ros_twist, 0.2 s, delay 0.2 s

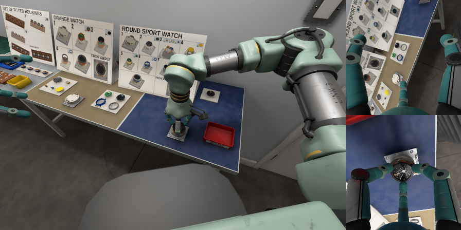R 425 -86 49, 0 0 -100, -27 96 0, 42, tips 0 -32 146, 24 13 147, -25 14 147. L 459 336 255, 35 -72 -59, -94 -28 -21, 142, tips 0 82 147, 71 -41 147, -71 -41 147. Base. Camera 102 -11 498, 64 -10 -76, -16 -99 0

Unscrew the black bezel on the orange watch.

right_twist: {linear: {x: 0.000, y: 0.001, z: 0.002}, angular: {x: 0.00, y: 0.00, z: 0.04}}
right_gripper: {position: 0.019}
right_thumb: {thumb_x: 0.000, thumb_y: -0.006, thumb_z: 0.002}
right_index: {index_x: -0.006, index_y: -0.002, index_z: -0.002}
right_middle: {middle_x: 0.002, middle_y: -0.003, middle_z: -0.001}
left_twist: {linear: {x: 0.000, y: 0.000, z: 0.000}, angular: {x: 0.00, y: 0.00, z: 0.00}}
left_gripper: {position: 0.142}
left_thumb: {thumb_x: 0.000, thumb_y: 0.000, thumb_z: 0.000}
left_index: {index_x: 0.000, index_y: 0.000, index_z: 0.000}
left_middle: {middle_x: 0.000, middle_y: 0.000, middle_z: 0.000}
cmd_vel: {linear: {x: 0.000, y: 0.000}, angular: {z: 0.00}}
